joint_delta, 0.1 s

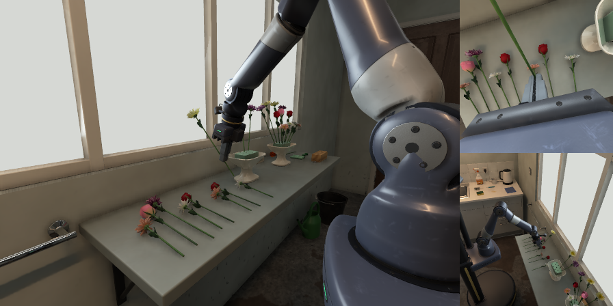R joints 33 35 90 3 36 -21, 494 -273 157, 28 -15 -95, -26 -96 7, 3. Torso joints 539. Base. Camera 205 390 324, 36 -91 -21, -93 -37 0

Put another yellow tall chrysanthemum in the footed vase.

R567499488575462373502 B500500500
